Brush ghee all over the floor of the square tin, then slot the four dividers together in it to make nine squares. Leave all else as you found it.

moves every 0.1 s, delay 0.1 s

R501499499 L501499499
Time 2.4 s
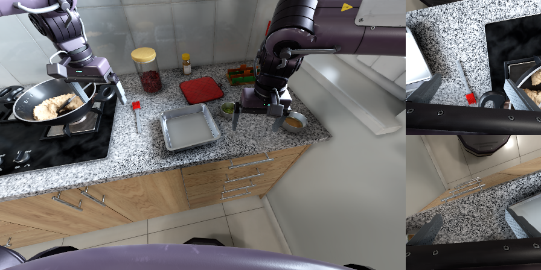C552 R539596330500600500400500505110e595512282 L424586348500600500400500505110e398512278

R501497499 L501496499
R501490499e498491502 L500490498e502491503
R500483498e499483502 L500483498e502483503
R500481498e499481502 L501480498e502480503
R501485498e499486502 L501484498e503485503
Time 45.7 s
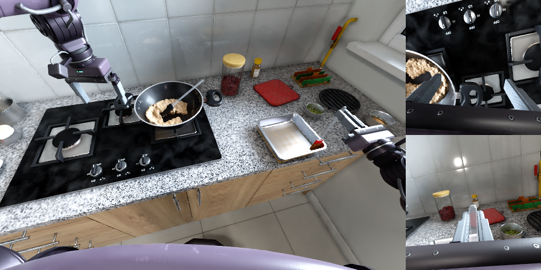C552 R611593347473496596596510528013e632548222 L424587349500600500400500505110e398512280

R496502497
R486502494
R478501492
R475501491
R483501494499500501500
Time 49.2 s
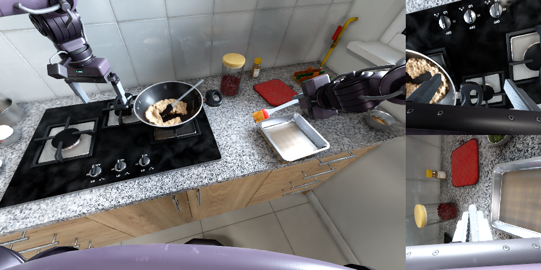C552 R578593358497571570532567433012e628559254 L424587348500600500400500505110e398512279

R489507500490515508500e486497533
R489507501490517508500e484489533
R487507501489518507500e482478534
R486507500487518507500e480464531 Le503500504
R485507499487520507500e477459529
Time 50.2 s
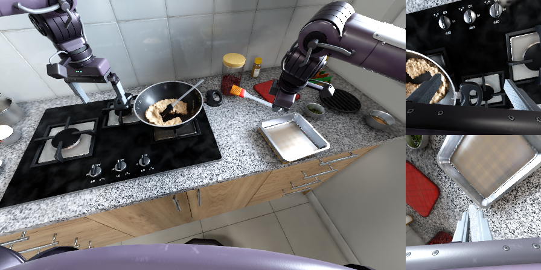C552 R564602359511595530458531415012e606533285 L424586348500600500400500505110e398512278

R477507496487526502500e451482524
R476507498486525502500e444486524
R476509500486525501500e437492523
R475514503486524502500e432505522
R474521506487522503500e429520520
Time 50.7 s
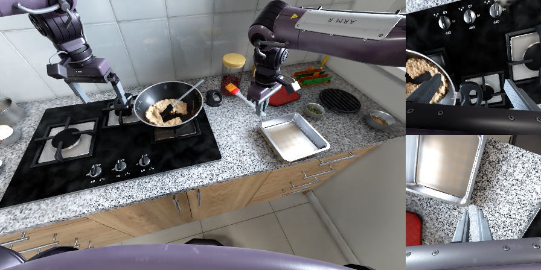C552 R550608358515599494418509444012e571525299 L424587348500600500400500505110e398512278

R477534506491517503500e442530516
R483545504495511502500e461535511
R492547500e482534508
R499541498500501501500e493528505
R502531497
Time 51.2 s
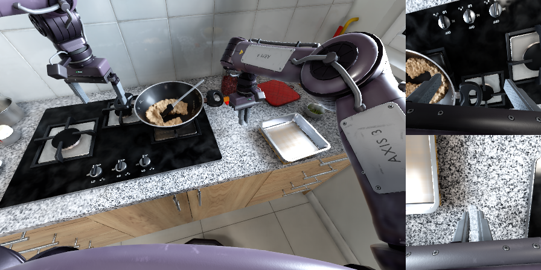C552 R541627361509597478407500464012e554537304 L424587348500600500400500505110e398512278

R501520497
R500509498
hold
hold
hold
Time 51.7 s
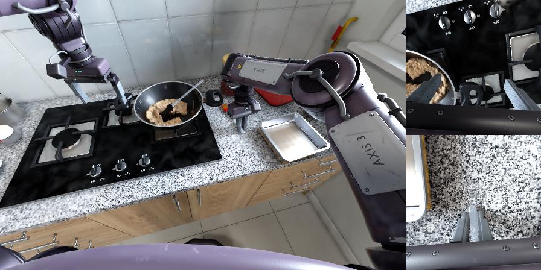C552 R541636361508597479407500464012e553543305 L424586348500600500400500505110e398512279

R501500499
hold
R501500498501500500500
hold
R501500497500500500510
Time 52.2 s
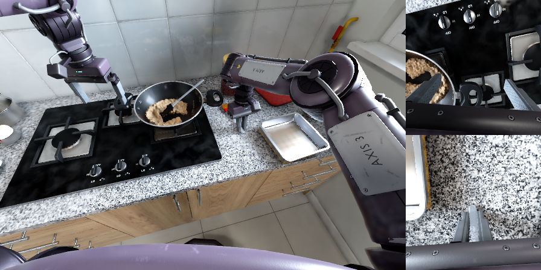C552 R541636361508597479407500464012e554543305 L424587348500600500400500505110e398512278

hold
hold
hold
R501499497
R501493496501500501500
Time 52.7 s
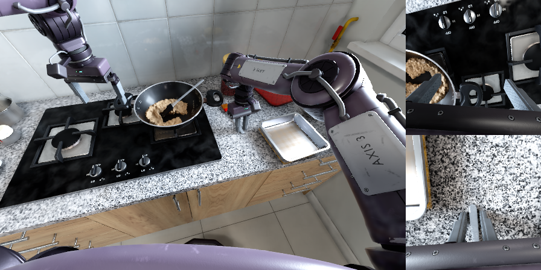C552 R541636361508597479407500464022e553543305 L424587348500600500400500505110e398512278

R501483496503500502500
R507472496505500503500
R515466496507500503500
R531473495507501503500
R547487494506501503500e548486485
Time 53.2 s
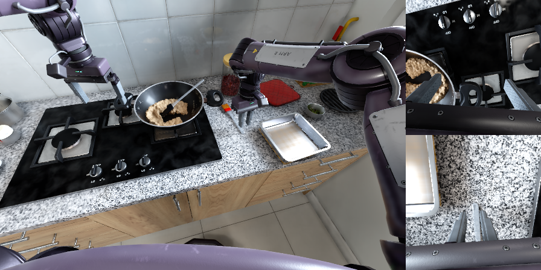C552 R544625361505599486407500464022e567532302 L424587348500600500400500505110e398511278

R558496494506501502500e548491482
R561500494506501502500e547498480
R555505498505501502500e537509485
R545512504504501502500e523517493
R530519513e505523504
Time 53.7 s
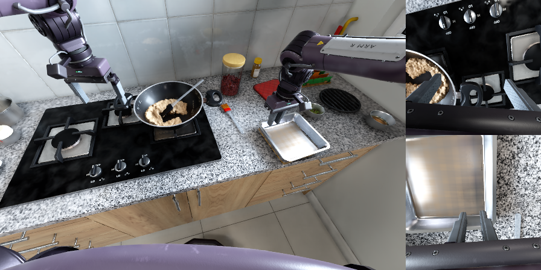C552 R574624359500600498406499466022e595531292 L424586348500600500400500505110e397512278

R515523520501500500500
R503518522
R495508521
R492501520
R492499519
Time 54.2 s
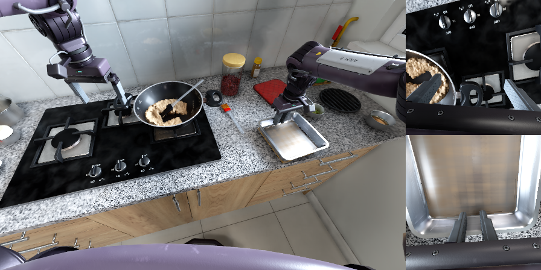C552 R580632369499600499406499466022e588539297 L424587348500600500400500505110e398512278

R494495515
R496489510
R499477502
R501464496
R503463492
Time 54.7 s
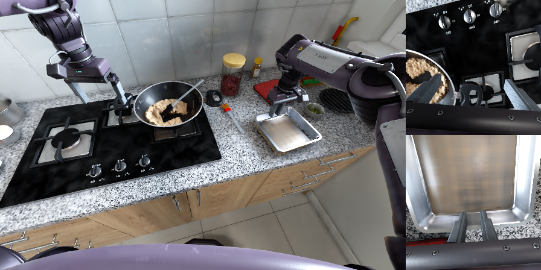C552 R577627377499600499406499466022e576541302 L424587348500600500400500505110e398511278

R503471491
R502484493
hold
hold
hold
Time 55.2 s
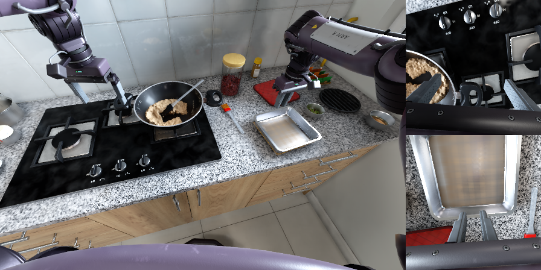C552 R578614375499600499406499466022e578533300 L424586348500600500400500505110e398512278

hold
hold
hold
R501499495
hold
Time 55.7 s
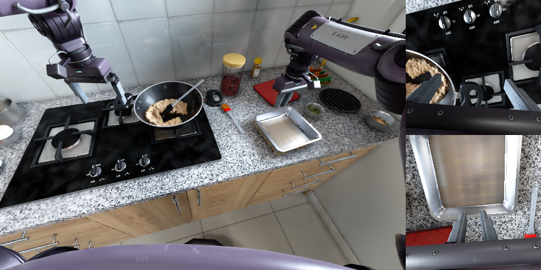C552 R578615375499600499406499466022e578533300 L424586348500600500400500505110e397512278

R501500496
hold
hold
hold
R500496497e495498502 L500496498e503497504
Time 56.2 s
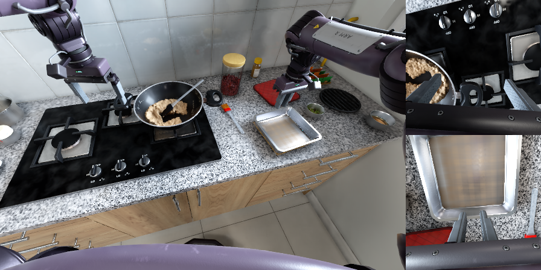C552 R578615375499600499406499466022e580533299 L424587348500600500400500505110e397512278

R500489497e495491502 L500489498e503490504
R500482497e495485502 L501481499e503483504
R501476497e494482503 L501476498e504479504
R501472497e493480503 L501472498e505477503
R500476498e494482503 L500475499e505478504
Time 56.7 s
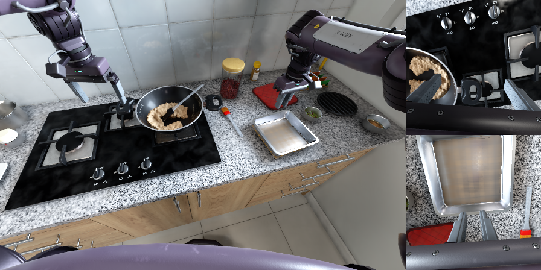C552 R578614374499600499406499466022e580532299 L424586348500600500400500505110e398511278

R500479498e494484503 L500479499e504479504
R500480498e495484503 L500480499e503480504
R500480497e495483503 L501479499e503480504
R501483497e496485503 L501483498e502481504
R501490497e496490503 L501490498e502486504
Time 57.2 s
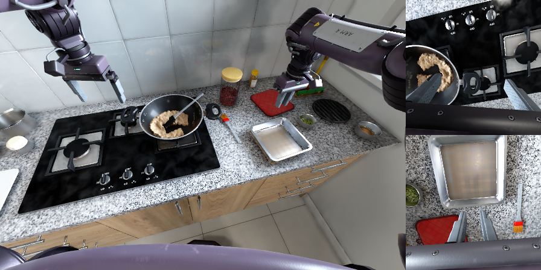C552 R578613375499600499406499466022e579532299 L424585348500600500400500505110e398511278

Re495499503
hold
L500499499
hold
hold
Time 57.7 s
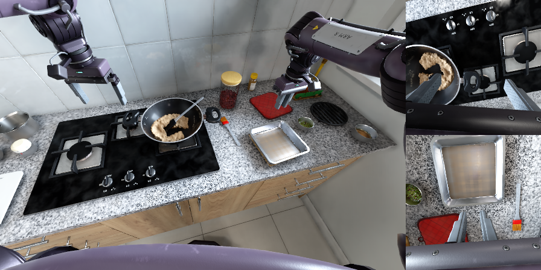C552 R578615375499600499406499466022e580533299 L424587348500600500400500505110e398512278

B500499501
B499495504
B499488509
B499482514
B498476519
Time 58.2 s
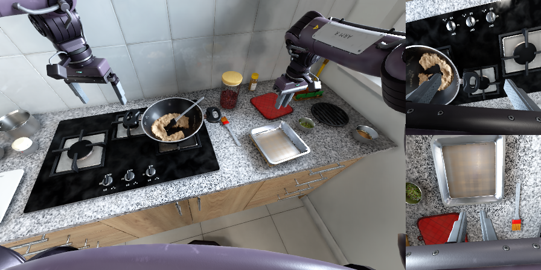C552 R579614375500600499406499466022e582532299 L424587348500600500400500505110e400512277

B498470523
B498465527
B498461531
B497456535
B497451538
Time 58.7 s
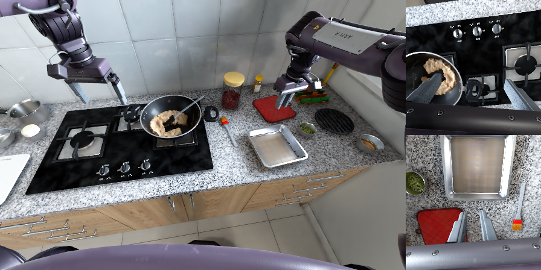C552 R578615375499600499406499466022e580532299 L424587348500600500400500505110e398511278

B497447541
B497444544
B497441547
B497438549
B498436551
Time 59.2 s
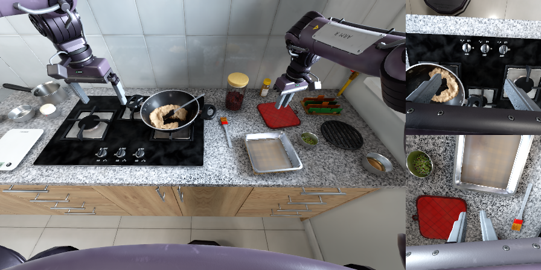C552 R578615375499600499406499466022e580533300 L424587348500600500400500505110e398512278

B498434551
B497433552
B497433553
B497433553
B497434552
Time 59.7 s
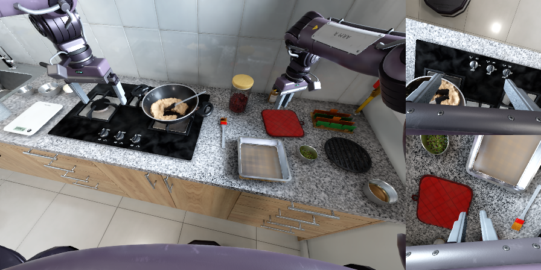C552 R578615375499600499406499466022e581533301 L424587348500600500400500505110e400512276

B497436551
B497437550
B497439548
B498442546
B498445543
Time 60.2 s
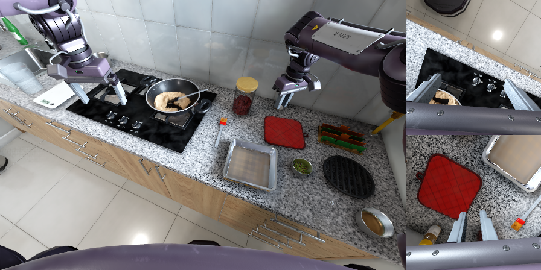C552 R578615375499600499406499466022e581533301 L424587348500600500400500505110e399512276

B497449540
B497453537
B497458533
B498462530
B498468526
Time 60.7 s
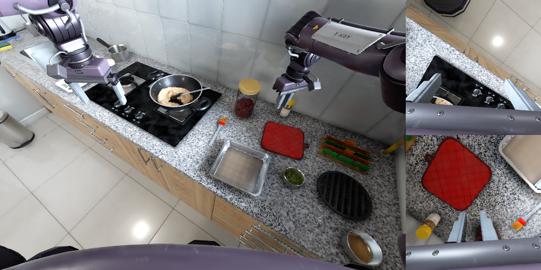C552 R578615375499600499406499466022e580533300 L424587348500600500400500505110e398512277

B498473521
B498479517
B499484512
B499490508
hold
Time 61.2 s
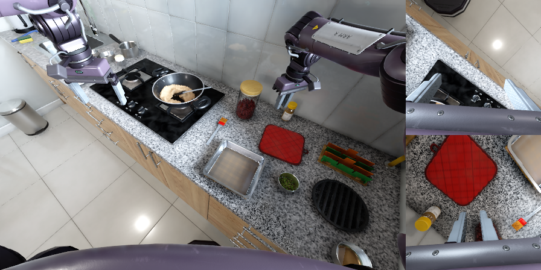C552 R578615375499600499406499466022e579532299 L424587348500600500400500505110e397512278

hold
hold
hold
hold
hold
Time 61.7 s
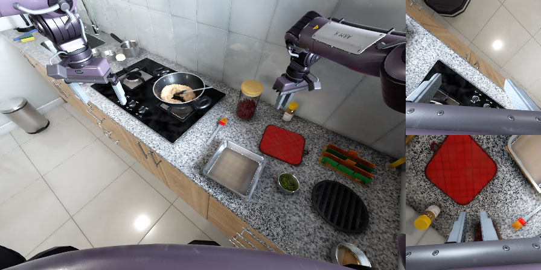C552 R578615375499600499406499466022e580532299 L424587348500600500400500505110e398512278

R508502492500498500491
R515505486500496500500
R525509478500494500500
R534512472501492500500
R540515467501490500500
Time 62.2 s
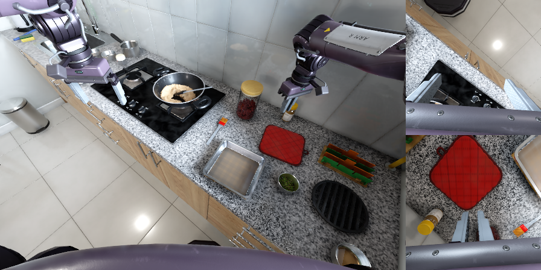C552 R586618368500600499409500459013e593531292 L424587348500600500400500505110e398512278

R543516464500489500500
R544516464500489500500e534509476
R543516465500489500500e533514474
R543516465500490500500e529514474
R543516465500489500500e526515473
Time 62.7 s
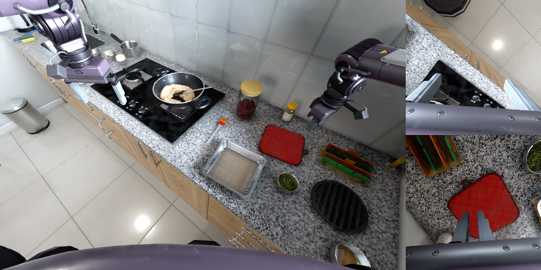C552 R607626352500600500418500443013e610534280 L424587348500600500400500505110e397512278

R543516464500489500500e523515472
R542516464500489500500e520517473
R540514467500490500500
R535513471500491500500
R526509479500493499500e507509487
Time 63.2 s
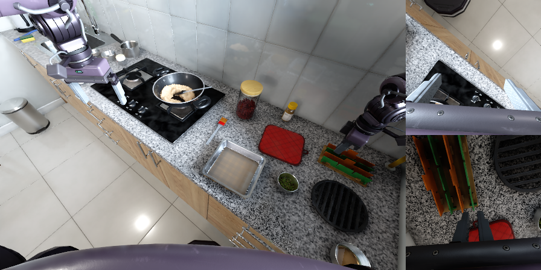C552 R631635333499600500431500427013e624542263 L424586348500600500400500505110e397512278

R517505486500496499500e504508493
R507502492500498500500
R501500497
hold
hold
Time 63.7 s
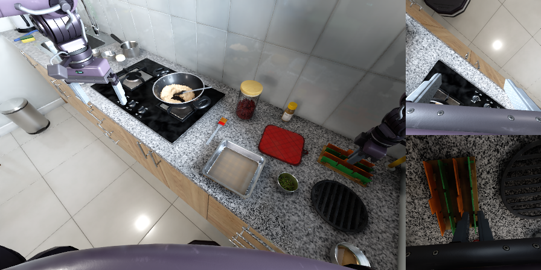C552 R640639327499600500437500422013e626545257 L424587348500600500400500505110e397512279

hold
hold
R498498500
R497498501
hold
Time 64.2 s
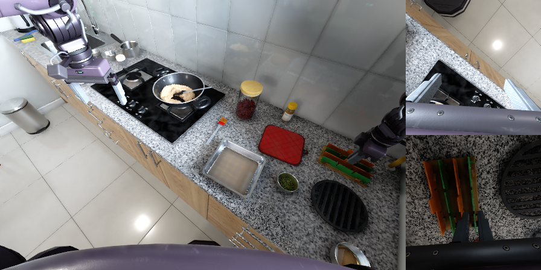C552 R640639327499600500437500422013e626545258 L424587348500600500400500505110e397512279

hold
hold
R499507498
R499515498500500499500
R499523498
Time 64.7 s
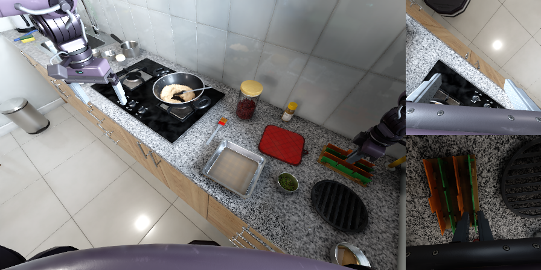C552 R639641327500600500437500422013e626546259 L424587348500600500400500505110e397512279

R499526499e498513508
R500524498
R499518499
R499508499
hold
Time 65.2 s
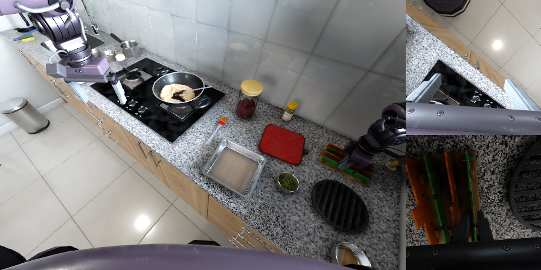C552 R639652327500600500437500422013e625550261 L424586348500600500400500505110e397511278

hold
hold
R499499499500499500487
hold
hold
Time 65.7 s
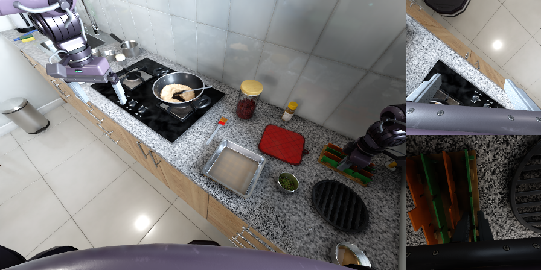C552 R640653327500600500437500422013e625550261 L424586348500600500400500505110e397511278

hold
hold
hold
R499497499
R499489499
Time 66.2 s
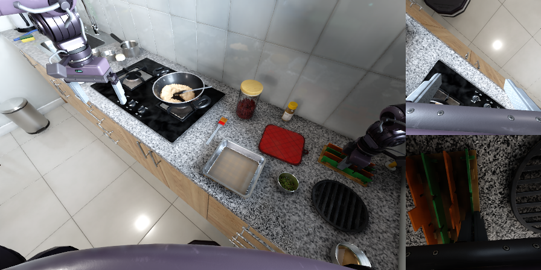C552 R640653327500600500438500422002e625550261 L424586348500600500400500505110e397511278

R498478499
R494467499500499500500
R487462498500496500500
R471472498500489500500
R454487499500482500500
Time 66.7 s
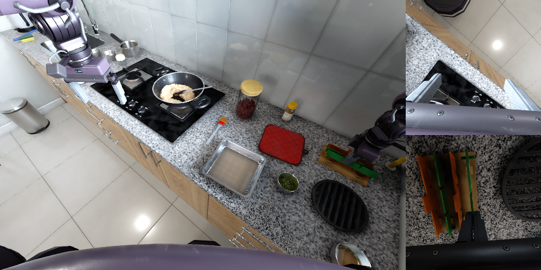C552 R635639327500600501442501419002e627546256 L424586348500600500400500505110e397511278

R443496500500477499500
R437500500500474500500
R435502499499474500500
R434501499500474500500e489494524
R435501498500474501500e487492526
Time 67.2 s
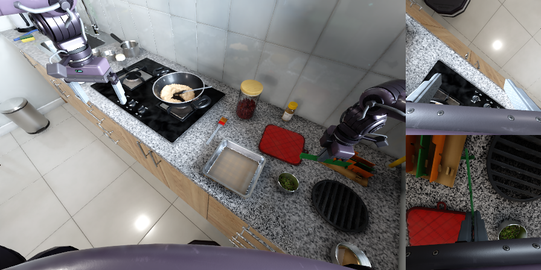C552 R607638327501600500479500402002e626545260 L424586348500600500400500505110e398511279

R436501498500473501500
R436502499500473500500
R436501500500474500500
R437501499500474501500
R438501499500473501500e467494536
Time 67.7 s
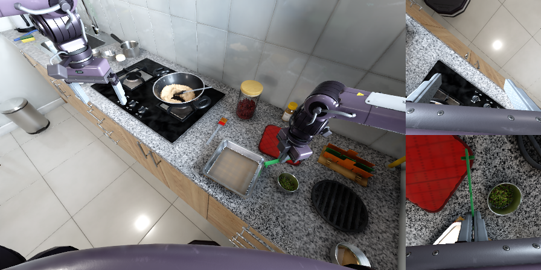C552 R571639327501600500530500405002e616543276 L424587348500600500400500505110e397512279

R438502499500473500500
R439501500500474500500
R441501499500475500500
R446501500500477500500
R459501500500482501500
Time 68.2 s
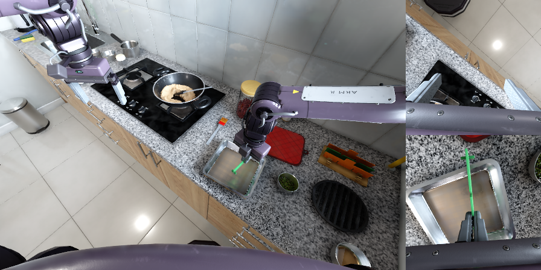C552 R534640327501600500576499435002e591542297 L424587348500600500400500505110e398512278

R473500499500488501500
R488499499500494501500
R498499499
hold
hold
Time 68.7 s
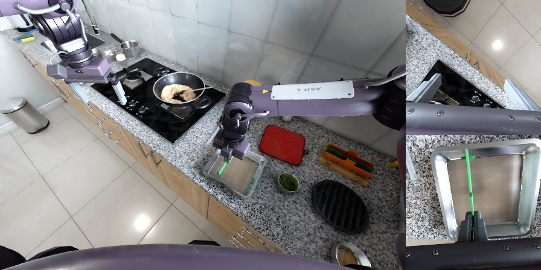C552 R524641327500600500585500447002e586542299 L424587348500600500400500505110e398512278

hold
hold
R502500499
hold
hold
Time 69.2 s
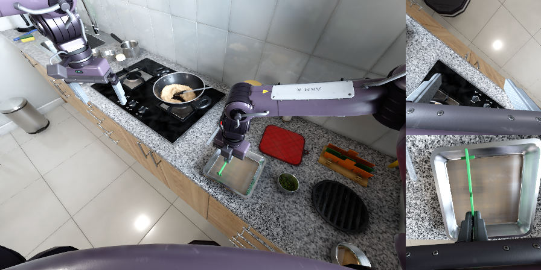C552 R524641327500600500585500447002e586542299 L424587348500600500400500505110e398512278

hold
R503508498e498500501
R504517498501500500500e497506502
R503521499
R502523499
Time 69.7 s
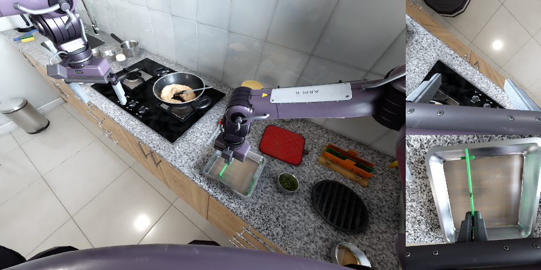C552 R525645327500600500585500447002e586543300 L424587348500600500400500505110e398512278

R502521499
R501516499
R501508499
R501502499
hold
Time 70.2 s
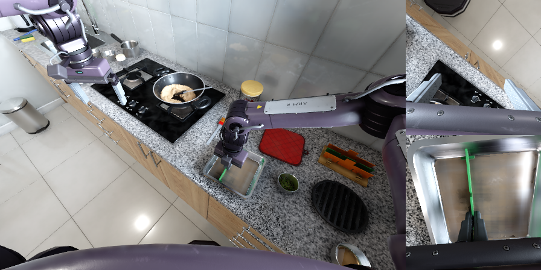C552 R525655327500600500585500447002e584549300 L424587348500600500400500505110e398512278

hold
R501500498500500500511
hold
hold
hold
